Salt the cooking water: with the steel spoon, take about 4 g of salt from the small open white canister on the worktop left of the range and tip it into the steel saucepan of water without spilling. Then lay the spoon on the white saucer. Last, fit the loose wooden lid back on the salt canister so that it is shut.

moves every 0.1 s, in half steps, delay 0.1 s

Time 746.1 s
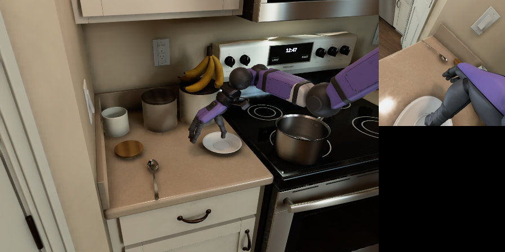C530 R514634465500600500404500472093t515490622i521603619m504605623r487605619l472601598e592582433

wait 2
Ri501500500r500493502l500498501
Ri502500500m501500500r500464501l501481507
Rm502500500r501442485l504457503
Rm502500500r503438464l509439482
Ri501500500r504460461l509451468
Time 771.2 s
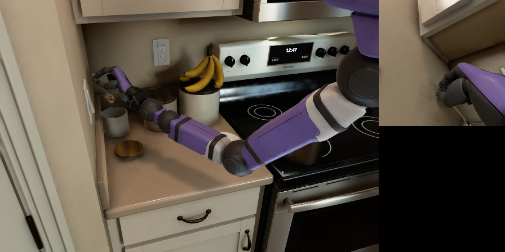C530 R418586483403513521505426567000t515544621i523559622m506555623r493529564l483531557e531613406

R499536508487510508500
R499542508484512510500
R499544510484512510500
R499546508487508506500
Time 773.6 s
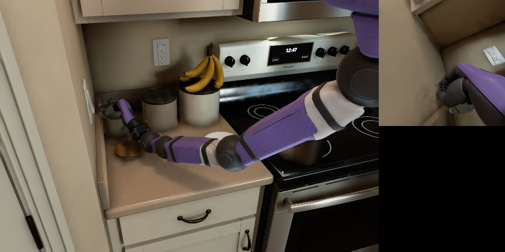C530 R418616486404512526509427568000t515544621i523559622m506555623r493529564l483531557e527609407

R500518502524494487500
R502520502522492487500
R501520504520492487500
R500518502518492487500
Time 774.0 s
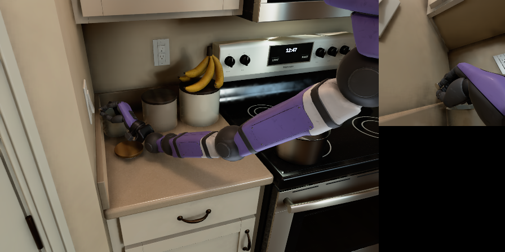C530 R418620487404517524499416555000t515544621i523559622m506555623r493529564l483531557e527605414

R500512502516494490500
R502504500513498494500
R501498496511500496500
R499496490512500498500
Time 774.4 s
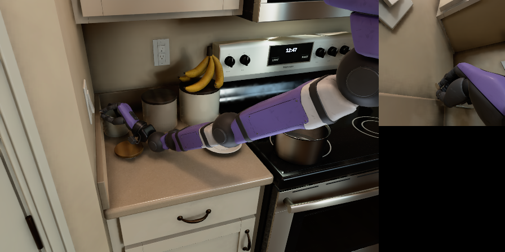C530 R418622486405521524492411544000t515543621i523559622m506555623r493529564l483531557e526599420

R498488490514502500500
R498482488516504500500
R505484481516506500500
R507478483518508503500
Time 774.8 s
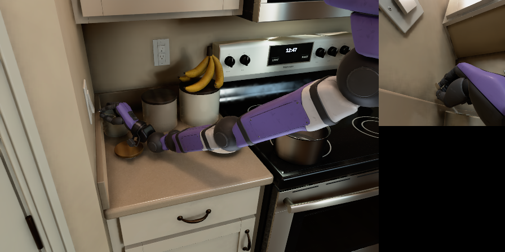C530 R418619484406518528492407535000t515543621i523560622m506555622r493529564l483531557e526601419

R509474483519508505500
R511472483521508505500
R513470484524508504500
R511470481524506502500
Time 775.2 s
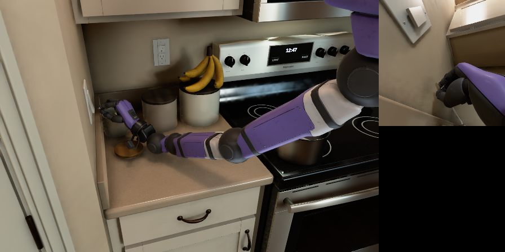C530 R420613480407510537497402519000t515543621i523560622m506554622r493529564l483531557e530608413

R511472483526504500500t499512495i499492497m500495497
R508478485527504498500
R506484487527504496500
R504488484525502496500
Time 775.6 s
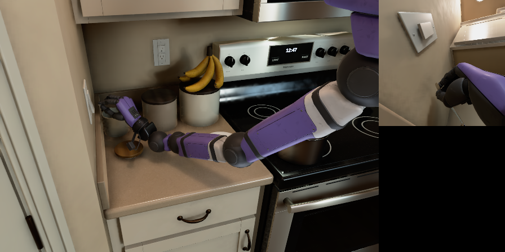C530 R422608477409504541496400500000t515543621i522560622m507554622r493529564l483531557e532610413

R506488489523500495500
R503490490519500497500
R503494494512500498500
R501498496506500499500
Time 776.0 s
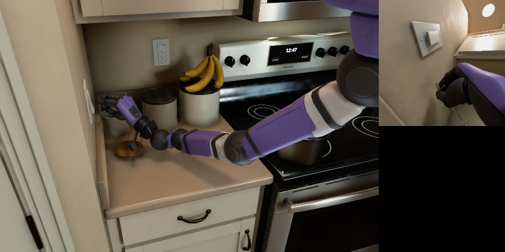C530 R423606475409501542493401487000t515543621i522560622m507554622r493529564l483531557e533609414

hold
hold
hold
hold
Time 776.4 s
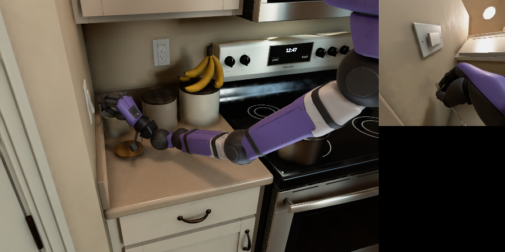C530 R423605475409500542493401485000t515543621i522560622m507554622r493529564l483531557e533609415

hold
R511500496500504498500
R527500492500510498500
R553504484500518498500
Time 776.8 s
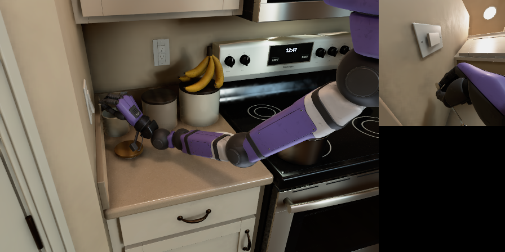C530 R424605475410501544492401485000t515543621i522560622m507554622r493529564l483531557e534611413

R569502482502524498500
R582502476502530498500
R586500476502532500500
R587500474502532500500
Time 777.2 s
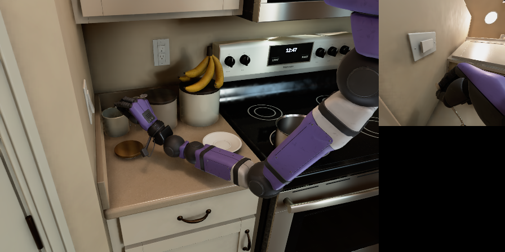C530 R440606471420502560487402486000t515543621i522560622m507554622r493529564l483531557e548624398

R586500478502532498500
R584500476502532498500
R584500476502532498500
R584500476502532498500
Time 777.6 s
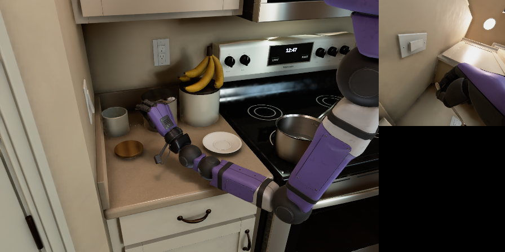C530 R460606466436502577483402489000t515543621i522560622m507554622r493529564l483531557e562631383

R584502478502532498500
R584502478504532499500
R582502478504532499500
R582502478502532498500t498512495m499496498
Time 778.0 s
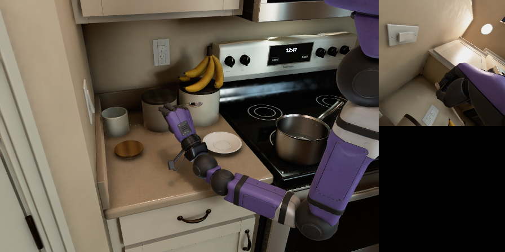C530 R479606462456502590479403491000t515543621i522560622m507554622r493529564l483531557e574634373

R582502480500532498500
R586502482502530498500
R585502488502528498500
R587502497502524498500
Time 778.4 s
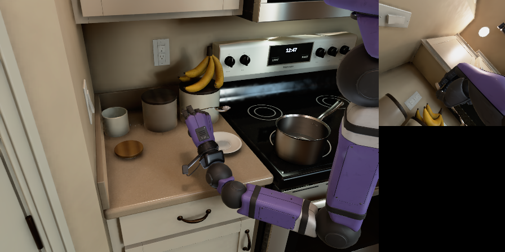C530 R498606458477501597476403495000t515543621i522560622m506555622r493529564l483531557e584634367

R588502505502520498500
R593502512502520498500
R593502516500518498500
R593502516500516498500
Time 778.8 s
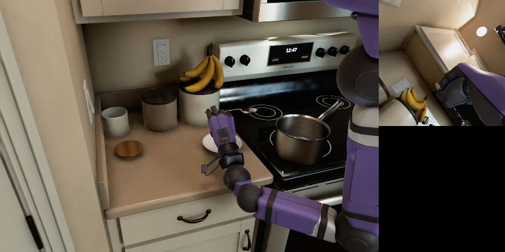C530 R518606459492500600475403498000t515543621i522560622m506555622r493529564l483531557e593632362

R595502516502516498500
R593502516502516498500
R593500516500516500500
R591500513500516500500
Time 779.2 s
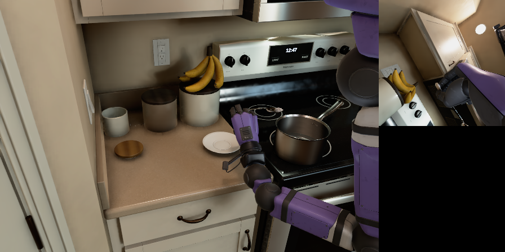C530 R539607463503500600473404501000t515543621i522560622m506555622r493529564l483531557e599630353

R583502512502514498500
R563502511502512498500
R541500508500508500500
R518498505500504500500
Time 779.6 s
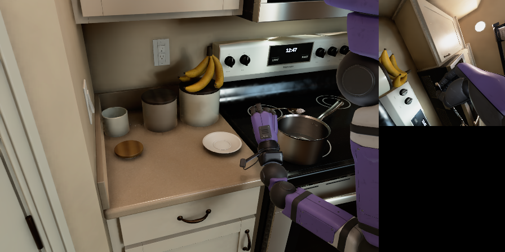C530 R556607465513499599473404503000t515543621i522560622m506555622r493529564l483531557e596628342

R506500499
hold
R500500500
hold
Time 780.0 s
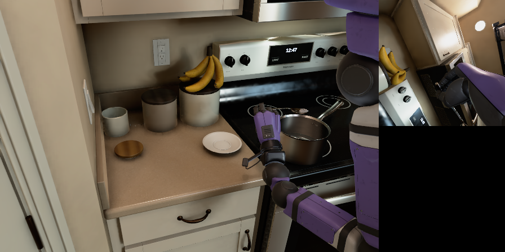C530 R557607465514499599473404503000t515543621i522560622m506555622r493529564l483531557e596628342

hold
hold
hold
R502494502499500504500
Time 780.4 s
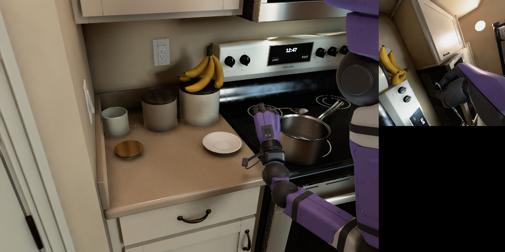C530 R557607465514499599473404503000t515543621i522560622m506555622r493529564l483531557e596628342

R504488503500500512500
R505478505499502522500
R507472505500502530500
R509468505499504534500
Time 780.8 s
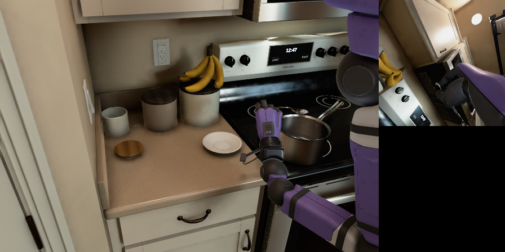C530 R558603466515502599488401503000t515543621i522560622m506555622r493529564l483531557e597629347

R513466506499504536500
R515464508500502538500
R521468507500504538500
R523472507501504536500
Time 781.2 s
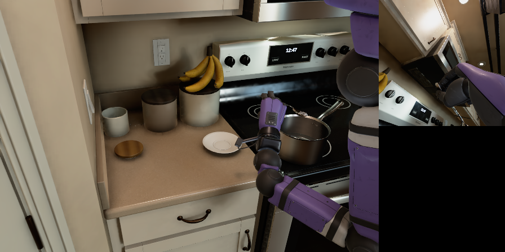C530 R561597468515506599513401504000t515543621i522560622m506555622r493529564l483531557e596630352

R527472508503502537500
R531474509502502539500
R533474507500504538500
R534476505501504536500
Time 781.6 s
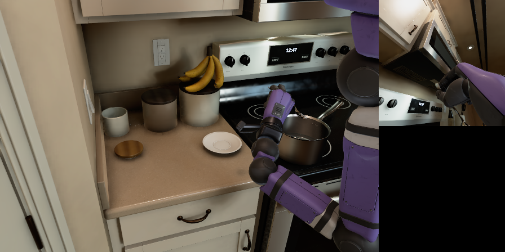C530 R567591469515509598541409502000t515544621i522560622m506555622r493529564l483531557e591632358

R538480506503502537500
R542482504505502537500
R542484502505502537500
R542486500503502537500
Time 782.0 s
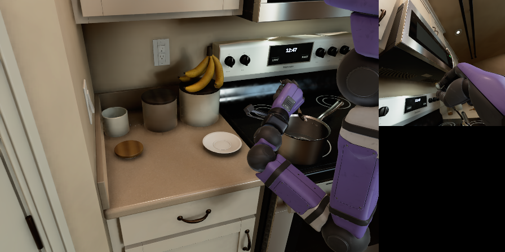C530 R576587470514511598565424500000t515544621i522559622m506555622r493529564l483531557e586633362

R547490499503502537500
R549494499505502537500
R549496497505502537500
R543498496503502533500t498512495m500493497
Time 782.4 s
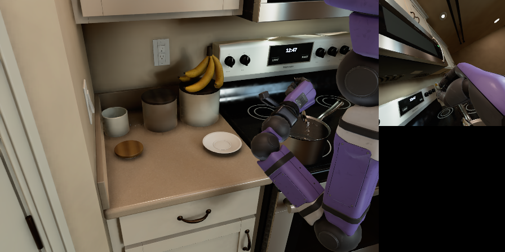C530 R586585470511512599583445497000t514544621i522559621m506556622r493529564l483531557e583633364

R535500497502502525500
R520500499500502514500
R510498499499500508500
hold
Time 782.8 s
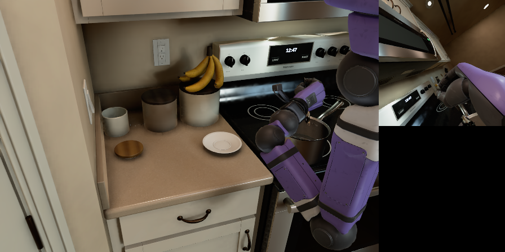C530 R592585470510512599591459496000t514544621i522558621m507556623r493529564l483531557e581634366

hold
hold
hold
hold
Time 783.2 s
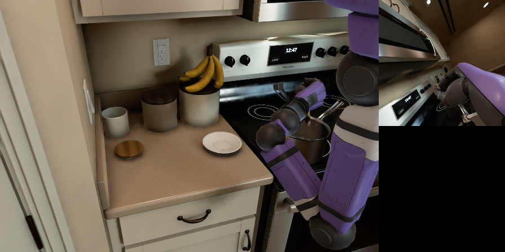C530 R592585470510513599592460496000t514544621i522558621m507556623r493529564l483531557e581634366

R498500500
R488496500501500494500
R476488500500500488500
R456478499497498477500
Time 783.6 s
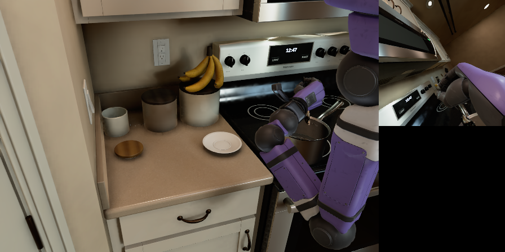C530 R591584470510512599590457496000t514544621i522558621m507556623r493529564l483531557e581634366

R439470501496498469500
R429466500497498465500
R425464501497496465500t500512495i500494499
R427474501495492465500
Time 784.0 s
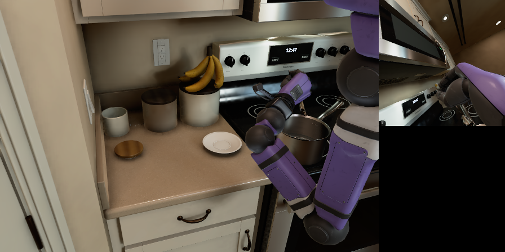C530 R575577470512512599576436499000t514543621i523558621m507556623r493529564l483531557e578634370

R430490506495488467500
R436514509493482469500
R440530511490478472500
R441540514490474474500
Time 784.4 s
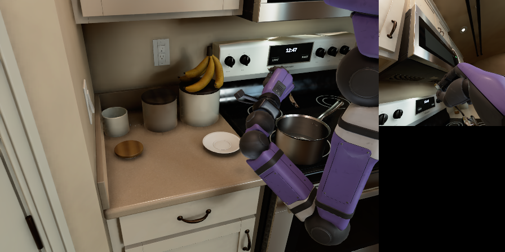C530 R562577471505515599561421509000t514543622i523558622m507556623r493529564l483531557e579634369

R441544516490474474500
R443546516490474474500
R441544516489472476500
R443544516487472476500
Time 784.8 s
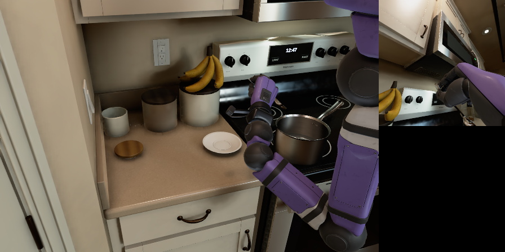C530 R549587475490524597542413526000t514543622i523558622m507556623r493529564l483531557e586633364

R443544516488474474500
R441544514490474474500
R442544512490474474500
R447544502488474474500
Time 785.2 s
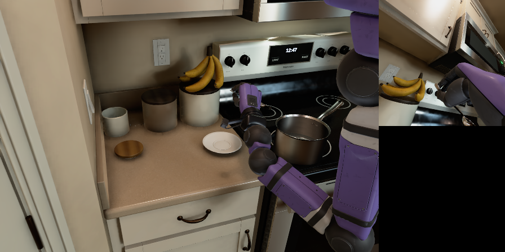C530 R536598477477535591518410539000t514543622i523558622m507556623r493529564l483531557e588633360

R453542493488474474500t501512495i499494498
R459544480487472476500
R462544470489472476500
R463544464490474474500
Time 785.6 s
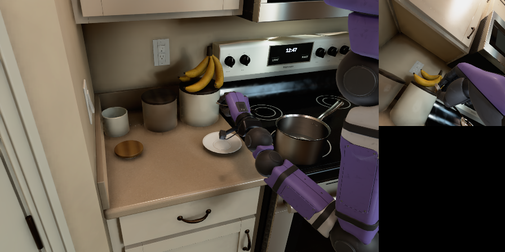C530 R524609473467550580489414549000t515543622i523559622m507555622r493529564l483531557e590632355

R463542466490474474500
R463542466487474476500
R463542466487474476500
R463542466490474474500
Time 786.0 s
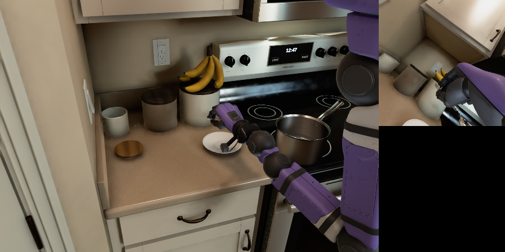C530 R517618466464561570467421552000t515543622i523559622m507555622r493529564l483531557e591631352

R462544468490474474500
R464542468487476476500
R466540473489478478500
R475536480492484483500
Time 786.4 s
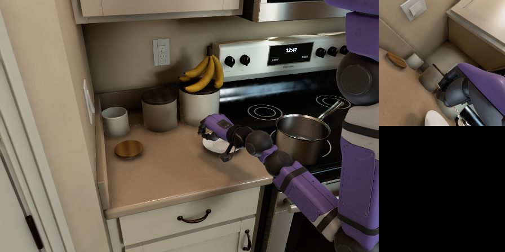C530 R508629458465574557442435549000t515543622i523558622m507555622r493529564l483531557e588632352

R484532487494490487500
R491530493496494489500
R496528497497498491500
R498526500497498493500
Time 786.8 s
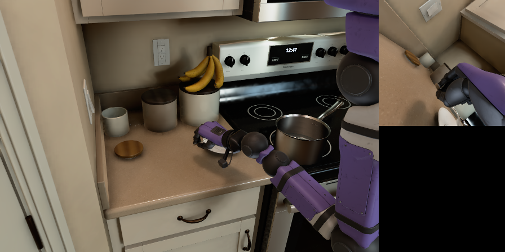C530 R506635456468579553435441548000t515543622i523558622m507555623r493529564l483531557e588632353

R498526500497498493500
R500524502499500492500
R500524500499500494500
R498518500499500496500
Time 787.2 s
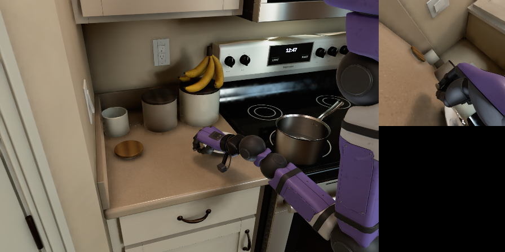C530 R506641456472581552431446548000t515543622i523558622m507555623r493529564l483531557e588632354

R498512500
R500504500500500498500
hold
hold
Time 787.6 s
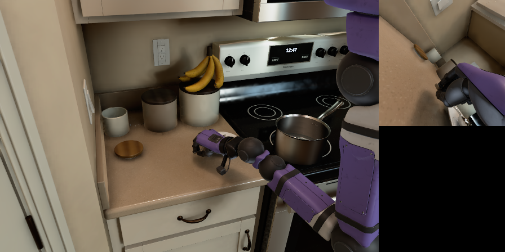C530 R506643456473582551430447548000t515543622i523558622m507555623r493529564l483531557e588632354

hold
R500502500t500510496i499495499m499495498
R500504500t500503499i500498500m500498500r500500499
R500506500t500499500i500501500m500501500r500499500l501500500
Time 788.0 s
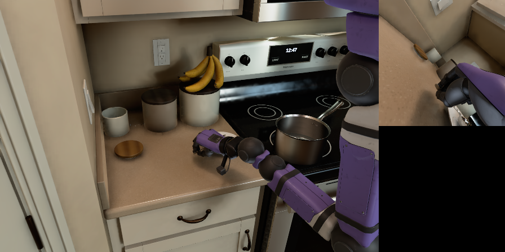C530 R506643456473582551430447548000t515543622i523558622m506556623r493529564l483531557e588632354

Rt500498500i500504500m500502500r499500500l499500500
R500502500t500497500i501507501m500504500r500501500l499500500
Rt500496500i500505500m500505500r500501500l500500501
Rt500484500i500513500m500512500r500500504l501500505
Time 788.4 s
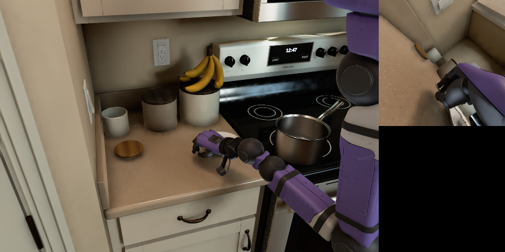C530 R506644456473582551430447548006t515540622i523563623m507559623r492529565l482531556e588632354

Rt500486500r499499506l501499507
R500496498i500508500r499501509l499501507
R503492494i500501500m500503500l500501505
R506482489i500497500r499502505l500501503
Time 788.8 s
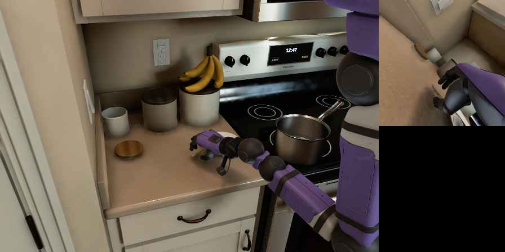C530 R506643456473582551430447548031t515526622i523574623m507569623r492529572l482530563e588632354

R509474483i500496500r500502504l500502506
R507468481498500502500l500501506
R500468484495502503500
R481470493491506507500r500500501
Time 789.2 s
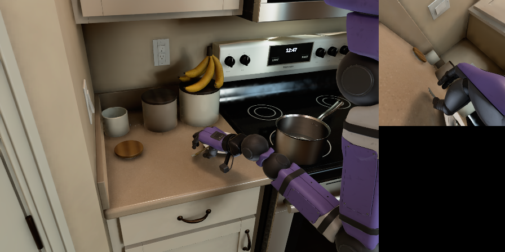C530 R507637452473582550431447549030t515525622i523570623m507570623r492532577l482532569e590631352

R459476502484510512500
R439482513479512517500
R426486519475514519500
R422486521473514520500
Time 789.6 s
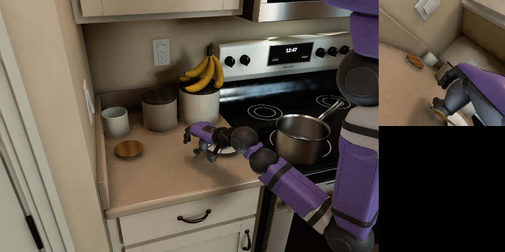C530 R497633453468585542440448561030t515525622i523570623m507570623r492532579l482532570e587633360

R420486519473516520500
R422488519473516520500
R422486521473514520500
R426486521473516518500
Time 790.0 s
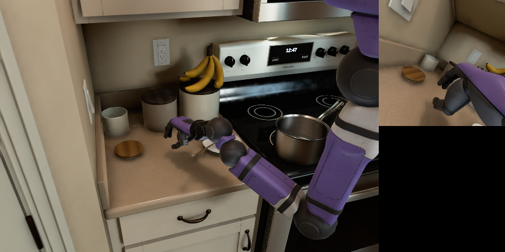C530 R478630458458587526458455579030t515525622i523570623m507570623r492532579l482532570e570633376

R424488521475516519500
R422488521475516521500
R424488521473514520500
R424488519473514520500
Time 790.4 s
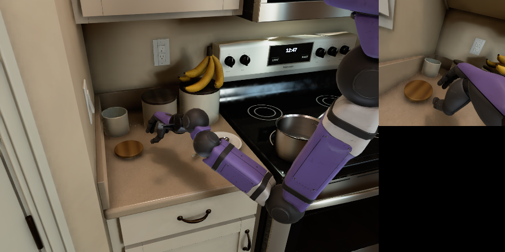C530 R461627462448584515473468591030t515525622i523570623m507570623r492532579l482532570e554630384

R426488521475516521500
R428490520475516519500
R433490518477514519500
R450492513482510513500
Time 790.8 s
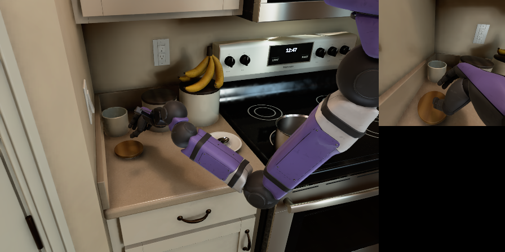C530 R444625466437577506488483598030t515525622i523570623m507570623r492532579l482532570e541624391

R469496507489506508500
R485498504
R496500501498500502500
hold
